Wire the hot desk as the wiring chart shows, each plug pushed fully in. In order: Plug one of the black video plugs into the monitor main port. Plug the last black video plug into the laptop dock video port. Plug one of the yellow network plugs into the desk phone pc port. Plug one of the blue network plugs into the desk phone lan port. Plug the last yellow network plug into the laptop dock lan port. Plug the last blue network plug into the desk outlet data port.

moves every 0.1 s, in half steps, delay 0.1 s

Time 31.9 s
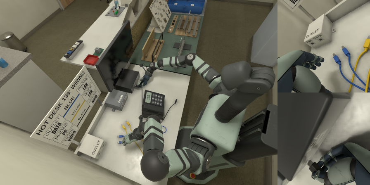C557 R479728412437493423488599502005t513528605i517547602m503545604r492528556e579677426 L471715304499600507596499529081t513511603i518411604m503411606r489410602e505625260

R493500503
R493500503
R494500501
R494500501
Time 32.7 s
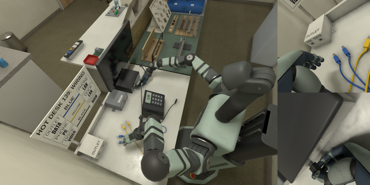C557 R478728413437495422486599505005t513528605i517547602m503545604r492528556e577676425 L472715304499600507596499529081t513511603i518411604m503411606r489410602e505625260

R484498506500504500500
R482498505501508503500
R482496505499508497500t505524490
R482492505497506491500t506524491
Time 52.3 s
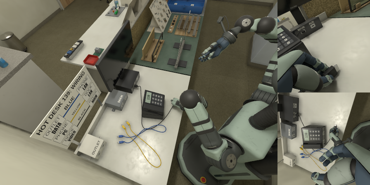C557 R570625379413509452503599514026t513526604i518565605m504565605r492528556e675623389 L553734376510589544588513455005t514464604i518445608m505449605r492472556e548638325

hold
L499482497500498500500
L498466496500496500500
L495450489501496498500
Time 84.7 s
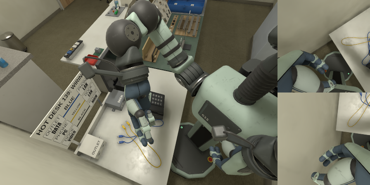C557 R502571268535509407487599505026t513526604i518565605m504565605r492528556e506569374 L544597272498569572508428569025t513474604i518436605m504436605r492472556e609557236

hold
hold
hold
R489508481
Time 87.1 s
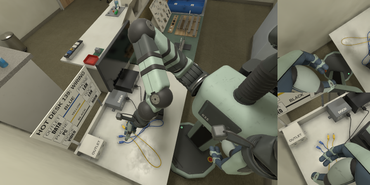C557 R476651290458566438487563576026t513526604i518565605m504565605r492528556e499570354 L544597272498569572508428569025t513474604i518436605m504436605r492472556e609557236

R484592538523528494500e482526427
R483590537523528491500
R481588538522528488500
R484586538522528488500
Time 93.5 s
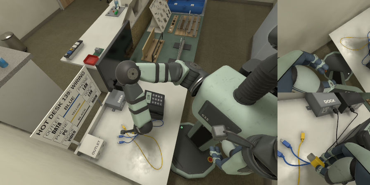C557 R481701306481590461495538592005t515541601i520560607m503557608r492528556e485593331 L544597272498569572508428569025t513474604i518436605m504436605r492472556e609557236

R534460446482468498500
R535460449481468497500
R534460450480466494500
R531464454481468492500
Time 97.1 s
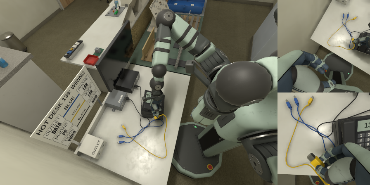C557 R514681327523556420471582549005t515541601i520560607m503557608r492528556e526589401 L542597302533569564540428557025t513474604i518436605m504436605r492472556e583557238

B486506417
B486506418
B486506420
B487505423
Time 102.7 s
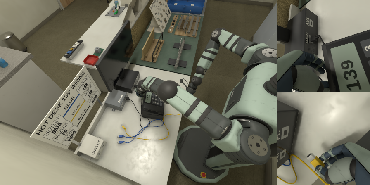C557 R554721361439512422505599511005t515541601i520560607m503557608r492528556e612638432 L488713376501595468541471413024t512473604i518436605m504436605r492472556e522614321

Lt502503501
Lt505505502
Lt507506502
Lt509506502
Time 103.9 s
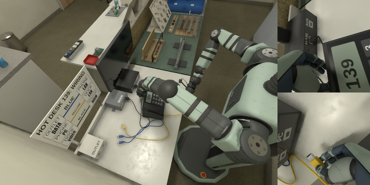C557 R554721361441513420505599512005t515541601i520560607m503557608r492528556e611637432 L489713376501595468541471413026t510474602i518436605m504436605r492472556e522613321

R460508519511470495500 Lt503497501
R460508519511470495500 Lt507498501
R460506519512470496500 Lt506499501
R464504517511476495500 Lt506500501
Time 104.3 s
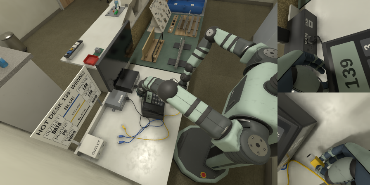C557 R545724366463522410505597522005t515541601i520560607m503557608r492528556e600632428 L489713376501595468541471414023t511472603i518436605m504436605r492472556e523613321

R471502511507486497500 Lt506500500
R482500505503494499500 Lt506500500
hold
Lt503501500
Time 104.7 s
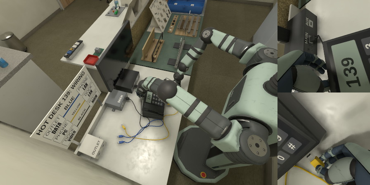C557 R540725368472526408504596526005t515541601i520560607m503557608r492528556e593630424 L489713376501595469541471413022t515471603i518436605m504436605r492472556e522613321

Lt502501500
Lt501501500
Lt500501500
R501498498 Lt499500500
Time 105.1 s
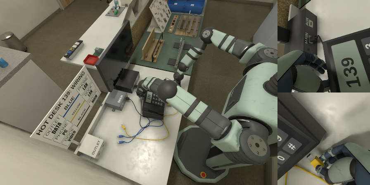C557 R540725368472526408504596526005t515541601i520560607m503557608r492528556e593630424 L489713376501595469541471413022t514471603i518436605m504436605r492472556e522613321

R497498501 Lt499500500
R494498501
R493498500
R491498499 Lt502501501
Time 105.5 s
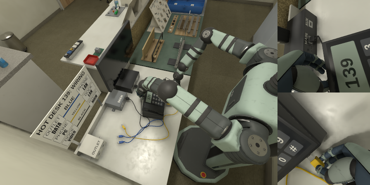C557 R539724368472526408504596526005t515541601i520560607m503557608r492528556e592630424 L489713376501595469541471413022t512470603i518436605m504436605r492472556e522613321

R490500500 Lt503501501
R490498500 Lt504501501
Rt499500501 Lt505501500
Rt499500502 Lt505501500
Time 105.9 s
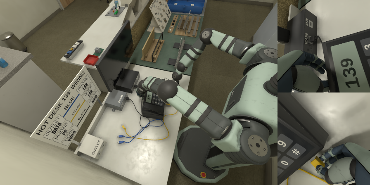C557 R538725368473527408505596526005t515541601i519561607m502557608r492528556e591630423 L489713376501595469541471413022t513471603i518436605m504436605r492472556e522613321

Rt498501502 Lt505501500
Rt497506499m501493497 Lt505501500
Rt497512496m501495498 Lt504501500
R494494498500500500500t498517492
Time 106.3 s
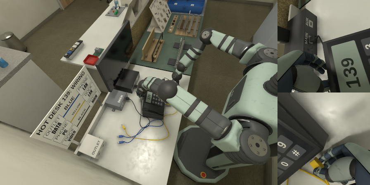C557 R537725368473527408505596526007t514536605i519558606m503553607r492528556e591630423 L489713376501595468541471413022t514471603i518436605m504436605r492472556e522613321

R493492500497500493500 Lt502501500
R490492500497498491500
R492494502500492500500 Lt501501501
R493498503504490512500
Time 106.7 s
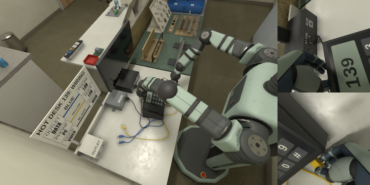C557 R537725369475526407510596525006t513538603i519559607m503556608r492528556e590630422 L489713376501595469541471413021t514470603i518436605m504436605r492472556e522613321

R498500499503500517500 Lt501501500
R501498496503512514500 Lt501500500
R500496493501518506500
R500494493498514496500
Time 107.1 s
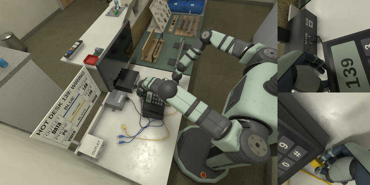C557 R537725369471526408503596527006t513538603i519559607m503556608r492528556e591631423 L489713376502595468541471413022t513470603i518436605m504436605r492472556e522613321

R497492498497500493500
R496494502499490494500
Lt503501500
hold
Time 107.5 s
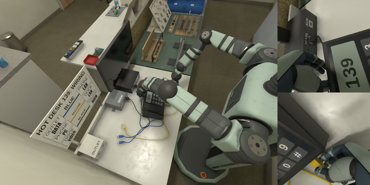C557 R537725368472526408507596525006t513538603i519559607m503556608r492528556e591630422 L489713376502595469541471413022t513470603i518436605m504436605r492472556e522613321

Lt503501500
hold
R496496499
R488496499 Lt503501501
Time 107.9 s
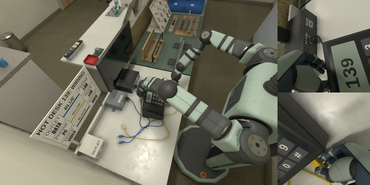C557 R537725369473526407508596525006t513538603i519559607m503556608r492528556e590630422 L489713376501595468541471413022t513470603i518436605m504436605r492472556e522613321

R482494502501500503500
R479496503501502506500 Lt504501500
R478496500501506506500 Lt504501500
R479490498500508500500t503503498
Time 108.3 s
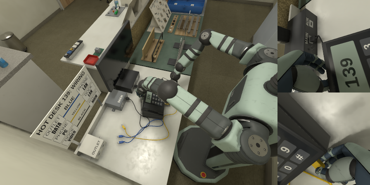C557 R535725369472526408508596525006t512539603i519559607m502557608r492528556e590631421 L489713376501595469541471413021t513469603i518436605m504436605r492472556e522613321

R482486498499506494500t506505496 Lt505502501
R482484502498496492500t507507494
R482486505498488496500t507511492 Lt507503501
R484490506500484507500t505513492
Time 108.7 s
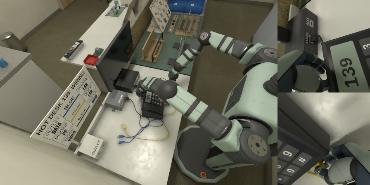C557 R534724369474527407515596524006t516539601i519559607m502557608r492528556e588630420 L488713376501595469541471414020t513468603i518436605m504436605r492472556e522613321

R488496507502488516500t503515493 Lt508504501
R491498503504498519500 Lt509504501
R491500499504508519500 Lt510504501
R490496493502514511500t496503501
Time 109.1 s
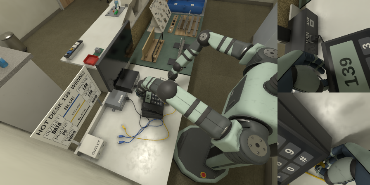C557 R533725370478527406506596526006t517540601i519559607m502557608r492528556e587631420 L488713376501595469541471414020t513468603i518436605m504436605r492472556e522613321

R488494492500514500500t494504501 Lt510504500
R486490493499508494500t492507500
R490488493498500496500t493511497 Lt509503500
R500490493499496504500t496515493i499488497 L511502498
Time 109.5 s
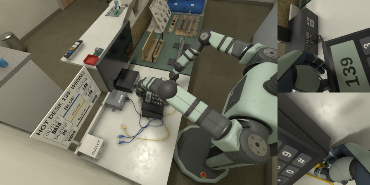C557 R533725370472527408510596525008t512537605i519558606m502557608r492528556e589631421 L488713376502595469541471414020t515469602i518436605m504436605r492472556e522613321

R510492492500496510500t500516491 L508502498t506504501
R513492492502498508500e515504510 L503500499t504504501
R512494493501500506500e512504508 L498500499t500503501
R508496496 Lt496501500
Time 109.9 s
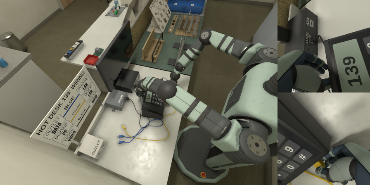C557 R535724369473526407506596526006t512540603i519561607m502557608r492528556e590631422 L488713376502595468540470413021t519470603i518436605m504436605r492472556e522614321

R504496498501500503500t503513493 Lt494499500
R504496498t504512494 Lt495499500
Rt505512494 Lt497499500
hold
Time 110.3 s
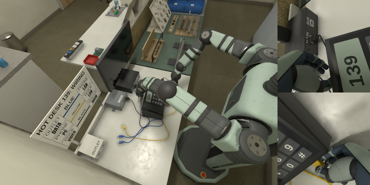C557 R535724369472526408505596526006t514540603i519561607m503557608r492528556e591631423 L487713376502595468541471413022t514470603i518436605m504436605r492472556e522614321

Rm501493498
L501498496
L502498494
hold
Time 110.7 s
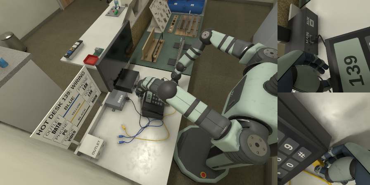C557 R535724369472526408504596526006t515539603i519561607m503556608r492528556e591631423 L487713376501595468541471414021t513470603i518436605m504436605r492472556e522614321

hold
Rt500503499i499493499m500500499
Rt497483502i500502500m500510500
Rt497481502i500503500m500510500
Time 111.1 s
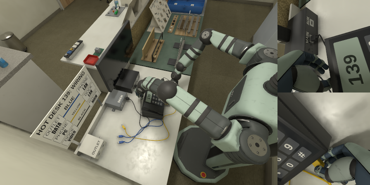C557 R535724369472526408504596526008t515539603i519561607m503557608r492528556e591631423 L487713376501595468541471413021t513470603i518436605m504436605r492472556e522614321

Rt497481501m501511500
Rt499494500m500503500
Rt501503500i500497499m500497500
Rt501507500i500494499m500495500
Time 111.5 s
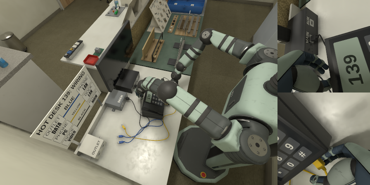C557 R535724369472526408504596526032t512521604i520565607m504568608r492528556e591631423 L487713376501595469541471413021t513470603i518436605m504436605r492472556e522614321

Rt501506500i500492499m500496500
Ri499491500
Ri499491500m500499500
Ri499491500
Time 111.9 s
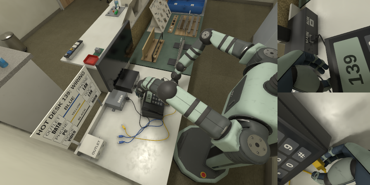C557 R535724369472526408505596526022t513528605i520562607m504563608r492528556e591631423 L487713376501595468541471414021t513470603i518436605m504436605r492472556e522614321

Ri499492499
R503496499
R512494508i499497499
R523490520i499500499
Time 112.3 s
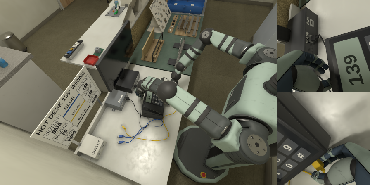C557 R536724369472526408504596526021t513528605i519561608m504563608r492528556e591631423 L487713376501595468541471413021t513470603i518436605m504436605r492472556e522614321

R537484527i499503499
R546480529i500502499
R543482519i500502499m500500499
R532484510t500499500m500501498
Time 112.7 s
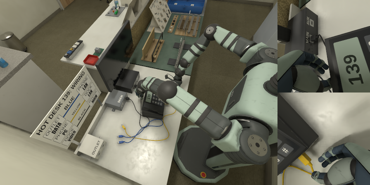C557 R542721374472526408504596526022t513528605i519563607m504563608r492528556e597627427 L487713376501595469541471413021t513470603i518436605m504436605r492472556e522614321

R518490502i499500499
Rt499499500m500502499
Rm500501499
hold
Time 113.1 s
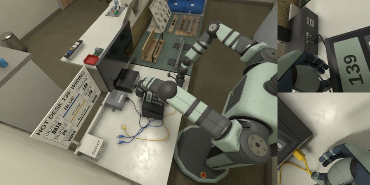C557 R546719376472526408504596526024t513527605i518564605m504564606r492528556e601625429 L487713376501595468541471414021t513470603i518436605m504436605r492472556e522614321

R501498498 L501496498500498500500
R500490500504492498500 L498480496500494500500
R502478501508482498500 L496464495502488501500
R501466503514476500500 L494460491504478501500
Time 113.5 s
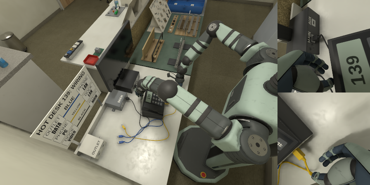C557 R547718376476528407504596528024t512527605i518564605m504564605r492528556e600624428 L487711376502595469543471415021t513470603i518436605m504436605r492472556e522613321

R501462506517470500500 L495458489506470499500
R500460510517468500500 L496458485507466500500
R502460516517468500500 L498460482507464500500
R503462517518466502500 L498460477507464500500
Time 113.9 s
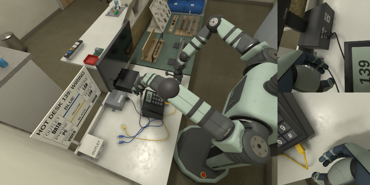C557 R548711378496539408496592539024t512527605i518564605m504564605r492528556e596613425 L486702374509596474561474425021t513470603i518436605m504436605r492472556e522606318

R504464519518466502500 L498462474507466500500
R506464523517468504500 L497464469506466502500
R506464526517468504500 L499466466506466502500
R508464527515468506500 L500468464506464502500
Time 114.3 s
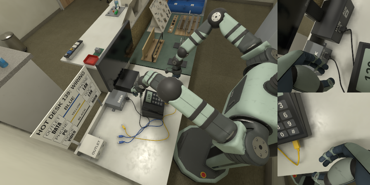C557 R549704384517551416483586548024t512527605i518564605m504564605r492528556e592603419 L485694369514597482579478443021t513470603i518436605m504436605r492472556e521598313

R509466530517466507500 L501470460506464502500
R510468531516466508500 L500472457505466503500e493480471
R509468533516468508500 L501476452505466503500
R509468533515468510500 L502480451505464503500
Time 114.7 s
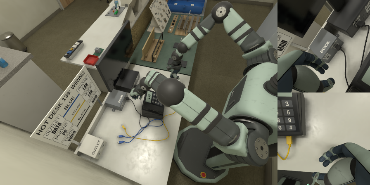C557 R551697391533562429466578552024t512527605i518564605m504564605r492528556e592593414 L485688360516598491592482465021t513470603i518436605m504436605r492472556e521592307

R509470533515468510500 L501482448505464503500
R510472531512468511500 L504486445504466505500
R511474529512468511500 L504490445504466505500
R510476528513466513500 L503496453504472505500
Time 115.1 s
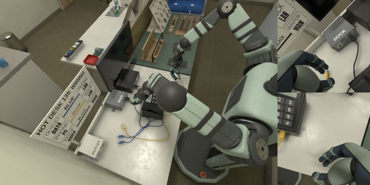C557 R553691399543571445447570549024t512527605i518564605m504564605r492528556e594585410 L486685349514599498598486489021t513470603i518436605m504436605r492472556e520588300

R509480526512466515500 L501498467503480502500
R507482522510468514500 L501498481502490501500
R507482519510468514500
R507486514509468516500
